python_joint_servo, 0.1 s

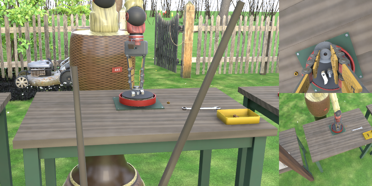R joints 10 21 45 83 -1 25 -149, 602 -100 113, 9 -2 -100, -64 -77 -4, 25. Torso joints 384. Base. Camera 1823 -777 455, -84 48 -27, 49 87 2
arm.servo_j([0.170, 0.368, 0.790, 1.448, -0.015, 0.435, -2.608])
arm.gripper.move(0.025)
torso.move(0.384)
base.move(0.000, 0.000, 0.000)

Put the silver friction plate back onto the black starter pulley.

arm.servo_j([0.132, 0.307, 0.813, 1.530, -0.009, 0.446, -2.556])
arm.gripper.move(0.017)
